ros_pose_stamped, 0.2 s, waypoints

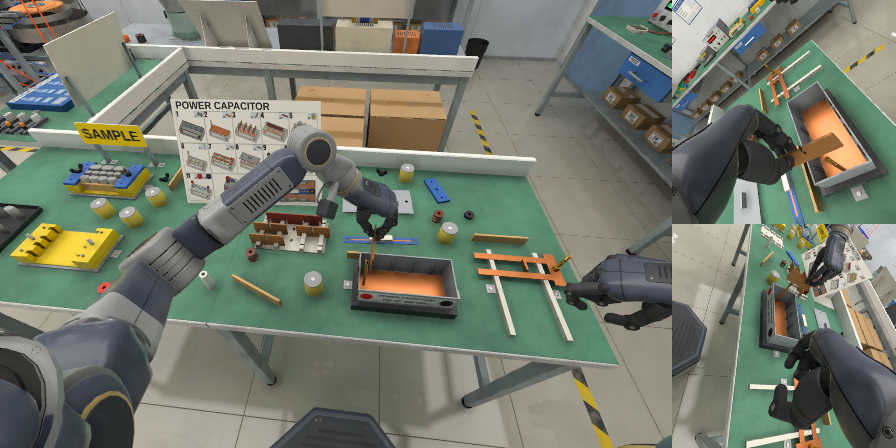R 332 -378 208, 0 0 -100, 41 91 0, 13, tips 17 27 106, 17 66 108, 6 44 74, -10 40 66, -22 40 59. L 487 -36 172, 1 -5 -100, -8 100 -6, 0, tips 14 -39 124, 24 -51 125, 6 -53 125, -10 -43 55, -22 -42 51. Base. Head 6 50. Camera 109 7 647, 64 7 -77, 11 -99 0
right_pose: {position: {x: 0.3323, y: -0.3779, z: 0.2076}, orientation: {x: 0.212, y: 0.977, z: 0.001, w: 0.001}}
right_gripper: {position: 0.0126}
right_thumb: {thumb_x: 0.0173, thumb_y: 0.0274, thumb_z: 0.1063}
right_index: {index_x: 0.0173, index_y: 0.0664, index_z: 0.1077}
right_middle: {middle_x: 0.0064, middle_y: 0.0435, middle_z: 0.0740}
right_ring: {ring_x: -0.0097, ring_y: 0.0402, ring_z: 0.0660}
right_little: {little_x: -0.0215, little_y: 0.0395, little_z: 0.0591}
left_pose: {position: {x: 0.4871, y: -0.0357, z: 0.1723}, orientation: {x: -0.039, y: 0.999, z: -0.027, w: 0.003}}
left_gripper: {position: 0.0000}
left_thumb: {thumb_x: 0.0140, thumb_y: -0.0394, thumb_z: 0.1236}
left_index: {index_x: 0.0237, index_y: -0.0508, index_z: 0.1254}
left_middle: {middle_x: 0.0056, middle_y: -0.0532, middle_z: 0.1249}
left_ring: {ring_x: -0.0101, ring_y: -0.0432, ring_z: 0.0555}
left_little: {little_x: -0.0218, little_y: -0.0419, little_z: 0.0510}
base: {forward: 0.0000, left: 0.0000, turn_left: 0.000}
head: {pan: 0.110, tilt: 0.874}

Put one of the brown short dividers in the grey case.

right_pose: {position: {x: 0.3326, y: -0.3775, z: 0.2076}, orientation: {x: 0.212, y: 0.977, z: 0.000, w: 0.001}}
right_gripper: {position: 0.0128}
right_thumb: {thumb_x: 0.0178, thumb_y: 0.0271, thumb_z: 0.1065}
right_index: {index_x: 0.0178, index_y: 0.0661, index_z: 0.1075}
right_middle: {middle_x: 0.0064, middle_y: 0.0437, middle_z: 0.0738}
right_ring: {ring_x: -0.0098, ring_y: 0.0402, ring_z: 0.0653}
right_little: {little_x: -0.0214, little_y: 0.0395, little_z: 0.0591}
left_pose: {position: {x: 0.4725, y: -0.0426, z: 0.1437}, orientation: {x: -0.004, y: 0.999, z: -0.032, w: -0.002}}
left_gripper: {position: 0.0005}
left_thumb: {thumb_x: 0.0180, thumb_y: -0.0584, thumb_z: 0.1156}
left_index: {index_x: 0.0206, index_y: -0.0399, index_z: 0.1205}
left_middle: {middle_x: 0.0052, middle_y: -0.0450, middle_z: 0.1199}
left_ring: {ring_x: -0.0102, ring_y: -0.0435, ring_z: 0.0553}
left_little: {little_x: -0.0214, little_y: -0.0418, little_z: 0.0509}
base: {forward: -0.0002, left: -0.0001, turn_left: 0.000}
